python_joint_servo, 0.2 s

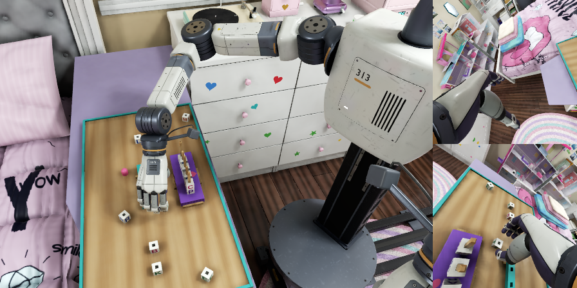R joints 68 62 -83 95 92 -44 -23, 563 -268 805, 0 0 -100, 64 77 0, 42, tips 15 18 124, 21 75 126, 4 75 126, -13 76 122, -28 78 110. L joints 85 50 -54 105 65 -98 46, 575 244 1093, 0 0 -100, -100 0 0, 96, tips 15 12 123, 21 -106 124, 4 -106 125, -13 -107 122, -28 -104 102. Torso joints 628. Base. Camera 779 212 1546, -45 -53 -72, -77 64 1
right.servo_j([1.190, 1.078, -1.443, 1.661, 1.613, -0.770, -0.403])
right.gripper.move(0.042)
right.move_thumb(0.015, 0.018, 0.124)
right.move_index(0.021, 0.075, 0.126)
right.move_middle(0.004, 0.075, 0.126)
right.move_ring(-0.013, 0.076, 0.122)
right.move_little(-0.028, 0.078, 0.110)
left.servo_j([1.479, 0.865, -0.944, 1.836, 1.138, -1.704, 0.794])
left.gripper.move(0.096)
left.move_thumb(0.015, 0.012, 0.123)
left.move_index(0.021, -0.106, 0.124)
left.move_middle(0.004, -0.106, 0.125)
left.move_ring(-0.013, -0.107, 0.122)
left.move_little(-0.028, -0.104, 0.102)
torso.move(0.628)
base.move(0.000, 0.000, 0.000)

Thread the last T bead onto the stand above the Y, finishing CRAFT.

right.servo_j([1.165, 1.071, -1.446, 1.646, 1.609, -0.746, -0.417])
right.gripper.move(0.020)
right.move_thumb(0.015, 0.030, 0.124)
right.move_index(0.021, 0.062, 0.126)
right.move_middle(0.004, 0.063, 0.126)
right.move_ring(-0.013, 0.064, 0.122)
right.move_little(-0.028, 0.068, 0.110)
left.servo_j([1.479, 0.864, -0.944, 1.835, 1.138, -1.705, 0.794])
